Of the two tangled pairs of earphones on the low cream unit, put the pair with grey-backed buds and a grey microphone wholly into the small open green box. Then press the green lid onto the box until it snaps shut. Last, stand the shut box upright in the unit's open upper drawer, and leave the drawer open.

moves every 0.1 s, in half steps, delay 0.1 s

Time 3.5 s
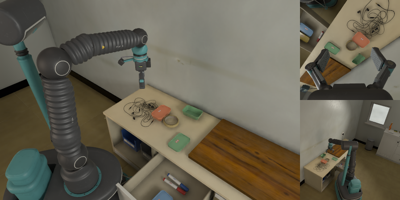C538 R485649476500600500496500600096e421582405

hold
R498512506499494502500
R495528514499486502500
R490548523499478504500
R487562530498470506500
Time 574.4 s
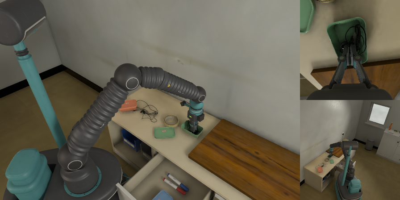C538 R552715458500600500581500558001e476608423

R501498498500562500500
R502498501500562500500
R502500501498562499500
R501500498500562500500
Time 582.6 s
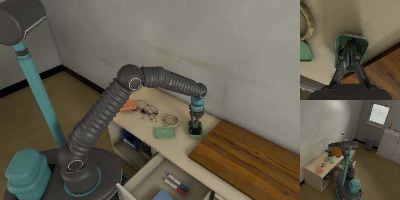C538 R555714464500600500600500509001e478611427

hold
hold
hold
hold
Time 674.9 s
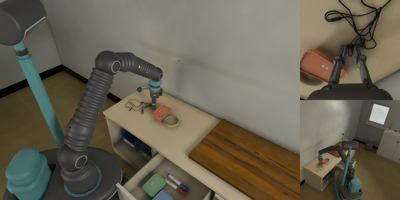C538 R498717512490599499491500600018e453606448

R496500502498428506500
R496502502498428503500
R498500503499428502500
R496498502499428502500
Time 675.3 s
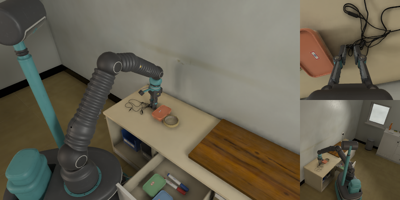C538 R497717513489599492442500582018e454609451

R496500502500430500500
R496500502500430500500
R496498502500428500500
R494498501500428500500
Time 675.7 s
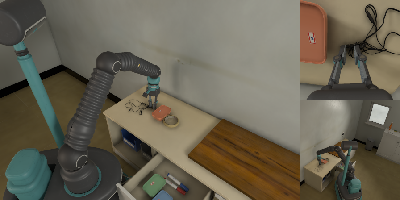C538 R496717513494599487409500542018e453609453

R494500501500434500500
R497500500500458500500
R498500499500484500500
hold
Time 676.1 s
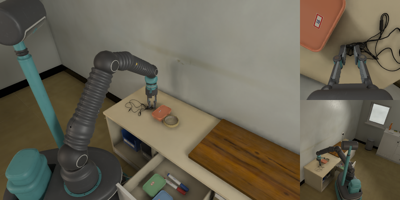C538 R495717513499599486400500505018e451608453

R500500500
hold
hold
R504500505503512500500
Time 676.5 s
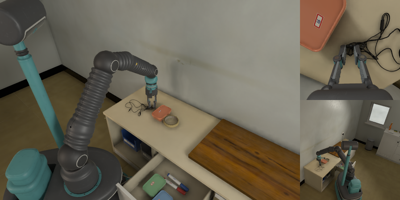C538 R495717513499599486400500505018e451608453

R509500512506524499500
R512500514506528499500
R512498514506528499500
R512498514504528498500
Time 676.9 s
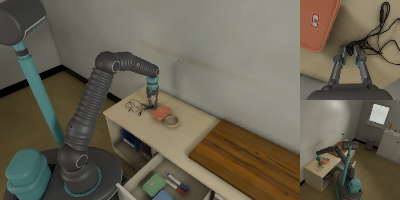C538 R497717515498599489402500520018e452609453

R510498513504528498500
R510500513504528498500
R510500513506528499500
R507500508503518500500
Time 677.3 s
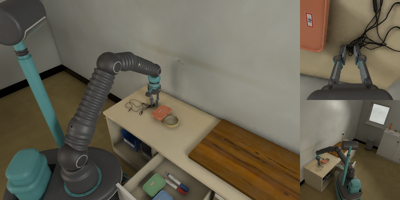C538 R499717518497600493408500540018e453610454

hold
hold
hold
hold
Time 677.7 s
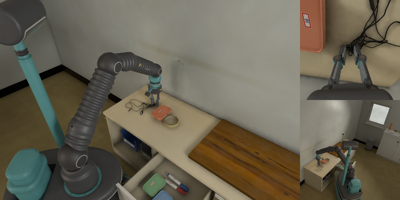C538 R500717519497600494411500545018e454611454

R502500504503492500500
R504502508504486498500
R505502506505488496500
R503502502508496496500
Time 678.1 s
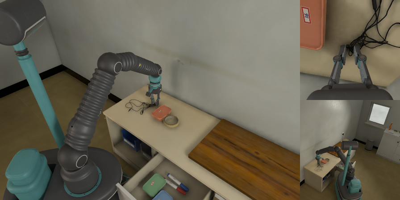C538 R500717520498600495408500539018e454611454

R500502500
R500504500503500500510
R500502500500500500508
hold
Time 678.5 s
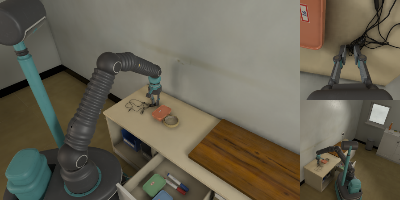C538 R501718520499600499408500539018e453610453

hold
hold
hold
hold
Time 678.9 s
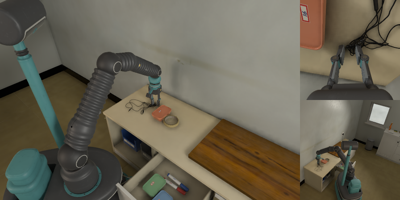C538 R501718520499600498408500539026e453610453

R500494500
R500486500
R500480500
R500476500
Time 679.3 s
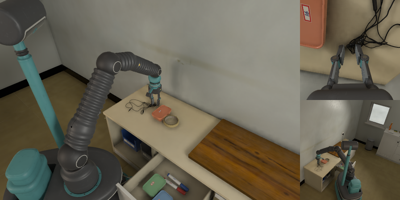C538 R501716520499600498408500539026e453610453

R500470500
R500466500
R500468500
R498472499
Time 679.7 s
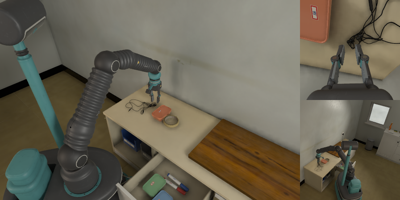C538 R501710520499600499408500539026e452608451

R500478500
R500484500
hold
hold
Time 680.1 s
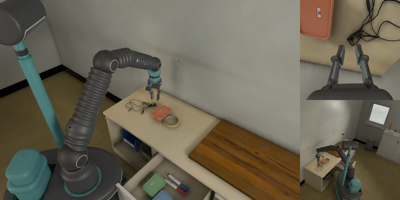C538 R501706520499600498408500539026e451606450

hold
hold
R498502499500508500496
R496504499500516500500
R492504497500526500500
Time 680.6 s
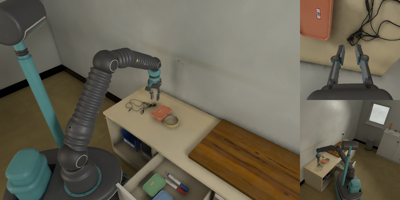C538 R500706520499600498409500542026e451606450

R491506495500532500500
R491506495500534500500
R491506498501534498500
R491506498501536498500
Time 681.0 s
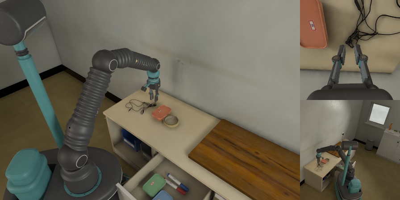C538 R499707519499600499421500562022e450606449

R491506495500536500500
R491506495500536500500
R492506497501534498500
R491506498501534498500
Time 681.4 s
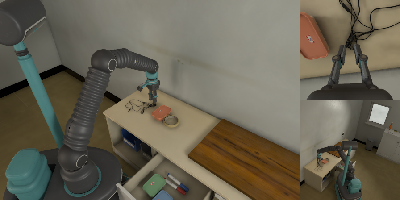C538 R497709519500600499440500580022e449605449

R490506497500536500500
R490506497500536500500
R491506495500534500500
R491506495500534500500
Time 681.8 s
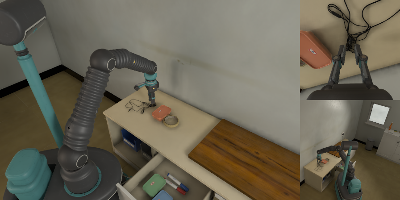C538 R495710518500600499463500593022e448604449

R492506497502532501500
R494504498503526500500
R494504498500518500500
R496502499500510500500
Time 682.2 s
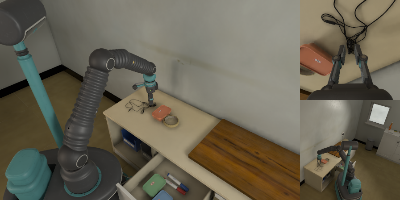C538 R493711518500600500483500599022e448604448

hold
R501498498500500500500
hold
R500500500500500500492
R497502500500498500500
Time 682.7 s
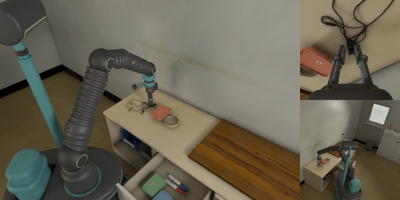C538 R493711517500600500486500599022e448603448

R494504501500496500500
R497508500
R497510500
R500512500
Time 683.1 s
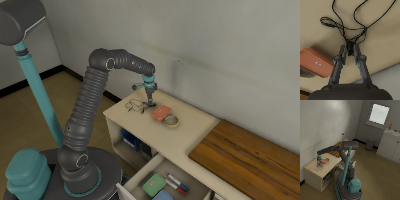C538 R492713518500600500484500599014e447604449

R500512500
R501512498
R500510500
R500508500
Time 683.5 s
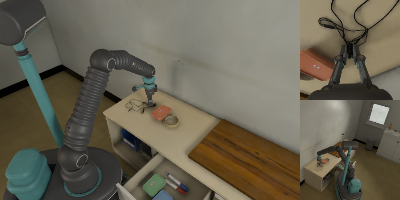C538 R492715518500600500484500599014e448605450

hold
R500502500
R500500500500500500486
hold
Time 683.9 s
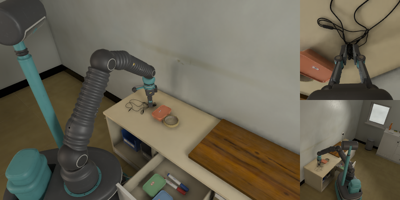C538 R492716518500600500484500599014e448605450

hold
hold
hold
hold
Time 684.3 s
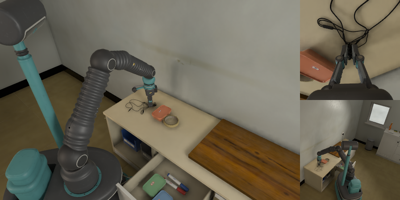C538 R492716518500600500484500599009e448605450

hold
hold
hold
hold
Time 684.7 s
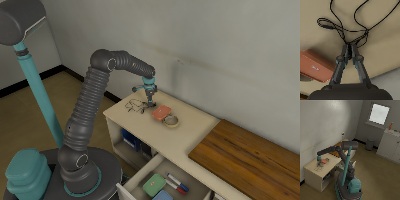C538 R492716518500600500484500599008e448605450

R502500501500508507500
R502498504499514514500
R502498504498518519500
R502500504498518519500
